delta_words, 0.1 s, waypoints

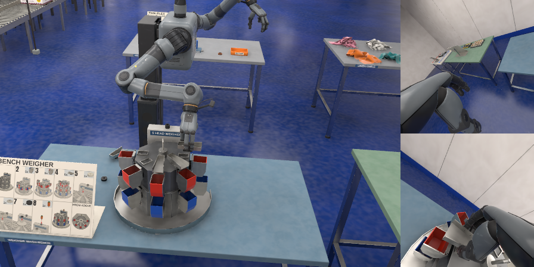R -1 832 1317, 0 100 0, -14 0 -99, 33, tips 17 20 124, 26 70 125, 6 69 125, -14 43 56. L 360 552 2191, 1 100 1, -81 0 59, 69, tips 17 -4 124, 27 -89 125, 6 -89 125, -13 -40 67. Base. Camera 1865, 2 51 86, 100 -5 0

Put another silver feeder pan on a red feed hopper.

R left 19 down 4 away 3 ccw 1 close 15t501516497i499492498m500492498r500500500 L right 1 near 1 tipaway 0 open 1t500500500i500500500m500500500r500500499 B500500500
